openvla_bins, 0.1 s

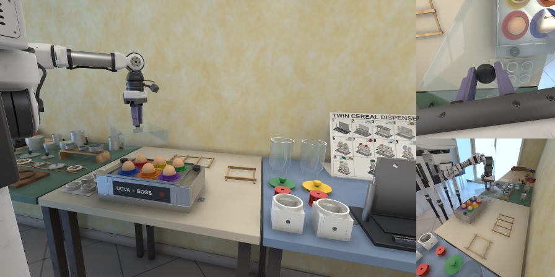R -281 -67 846, -2 97 24, -8 23 -97, 31. Base. Camera 370, 1 -97 -23

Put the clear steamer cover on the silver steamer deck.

138 131 112 128 111 124 2 128 128 128
